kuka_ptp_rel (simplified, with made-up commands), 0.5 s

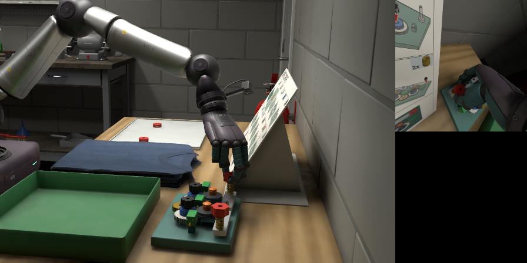R joints -12 46 -29 68 -11 47 59, 698 -124 83, 0 2 -100, 53 -85 -2, 24, tips 15 28 124, 24 67 125, 7 67 125, -9 40 59, -21 40 53. Torso joints 565. Base. Camera 734 -1094 412, -11 97 -24, 99 11 2

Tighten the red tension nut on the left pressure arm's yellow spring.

PTP_REL {A1 -0.09, A2 5.38, A3 -2.99, A4 -9.01, A5 2.40, A6 13.35, A7 11.81}
GRIP(9.2)
SET_thumb({thumb_x -0.4, thumb_y -3.1, thumb_z 0.3})
SET_index({index_x 1.0, index_y 0.7, index_z 0.4})
SET_ring({ring_x -0.9, ring_y 1.6, ring_z -2.8})
SET_little({little_x -0.6, little_y 1.5, little_z -2.3})
